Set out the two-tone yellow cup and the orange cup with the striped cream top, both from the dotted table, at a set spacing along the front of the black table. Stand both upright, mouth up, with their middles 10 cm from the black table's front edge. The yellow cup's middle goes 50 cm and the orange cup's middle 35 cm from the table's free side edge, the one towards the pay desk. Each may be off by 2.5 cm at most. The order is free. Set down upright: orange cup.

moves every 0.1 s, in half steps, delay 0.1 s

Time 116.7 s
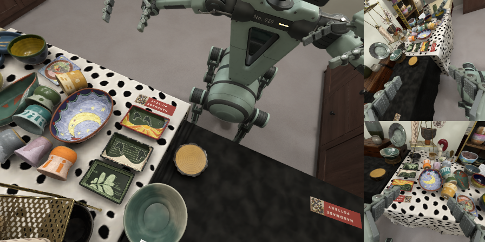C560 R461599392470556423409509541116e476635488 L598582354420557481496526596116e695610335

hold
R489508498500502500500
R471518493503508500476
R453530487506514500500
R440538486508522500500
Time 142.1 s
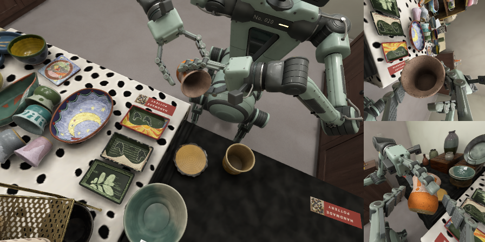C560 R512595344549541423414537465096e462593471 L513598339419548533455412515073e632618322

R460474539 L536490444494498498500
R458478532 L558494441488494495500
R465482525 L572500446481492488500
R473486516 L578508454474490485500
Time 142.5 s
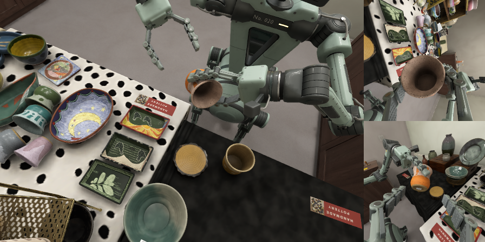C560 R504590353549540423414537465096e464602476 L521596328419550529453414518073e638616321

R486494506 L581512457471488482500
R496498502 L581512457471488482500
L580516456471490482500
L578520454469490481500
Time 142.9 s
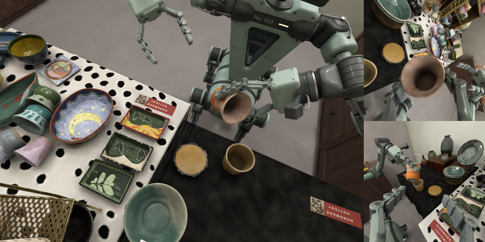C560 R500588355549541423414537465096e464603477 L539598318424564510441425531073e653610320

L577522453471490482500
L575522455471488482500
L574526453471488482500
L572528452471490482500
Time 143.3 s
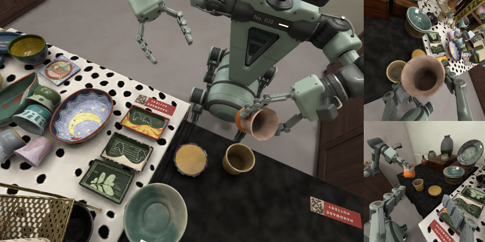C560 R500588355549540423414537465096e464603477 L556603307434574488429443541073e666606322

L572532452471490482500
L571534451471488482500
L568538451472488483500
L564544452471488482500
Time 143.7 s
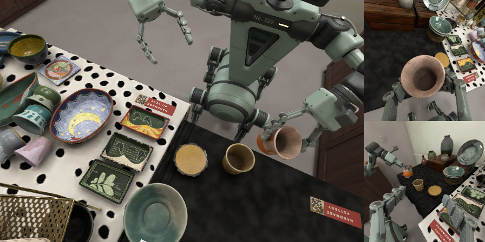C560 R500588355549540423414537465096e464603477 L572610296446576465419463546073e678606325

L560550454469488483500
L553558459469488483500
L543570463472490483500
L532576470474490485500
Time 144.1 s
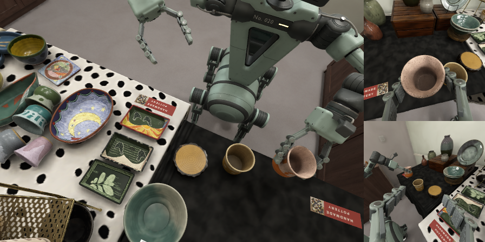C560 R500588355549541423414537465096e464603477 L585621286459571443411485544073e688610330

L519576479481492488500
L508570488488496492500
L501558493
L498542496
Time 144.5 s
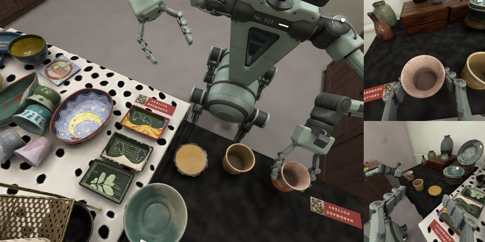C560 R500588355549541423414537465096e464603477 L590638281469565431408500540073e691616333

L500528497
L499518499
L500508500
hold
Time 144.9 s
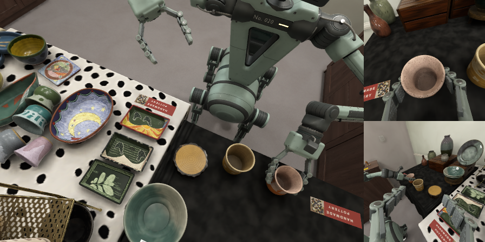C560 R500588355549541423414537465096e464603477 L589645280469565430408500540073e691619334

hold
L500500500500500500500
hold
hold
hold
L500500500500500500534
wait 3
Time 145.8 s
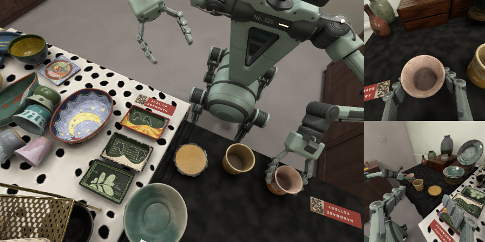C560 R500588355549541423414537465096e464603477 L589645280469564430408499540073e692619334

hold
hold
hold
hold
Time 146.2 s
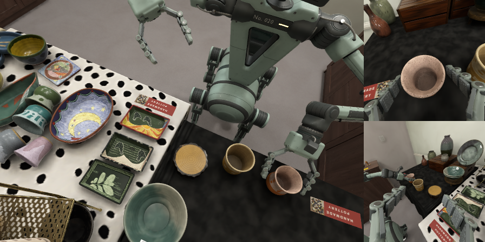C560 R500588355549541423414537465096e464603477 L589645280469564430408499540108e692619334

L502498504
L505488512
L510474522
L513460533
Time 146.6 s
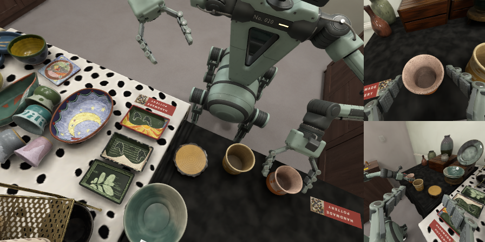C560 R500588355549541423414537465096e464603477 L590643282469564430408499540108e692619335

L516446536500498497500
L515432535
L513426530500500500500
L511430523
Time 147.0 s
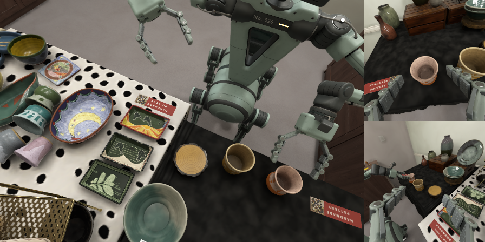C560 R500588355549540423414537465096e464603477 L593630289470564430408500540108e694615335

L507442517
L503456511e497472495
L502470507e498482496
L501484501
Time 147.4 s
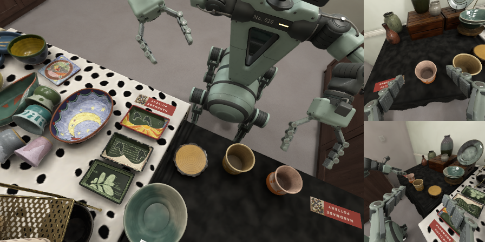C560 R500588355549541423414537465096e464603477 L595618293470564430408500540108e694609334

hold
hold
L500500500
hold
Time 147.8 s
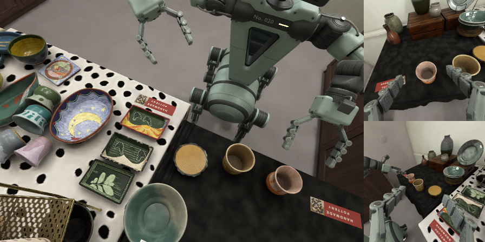C560 R500588355549541423414537465096e464603477 L595617293470564430408500540108e693608334

hold
hold
hold
hold
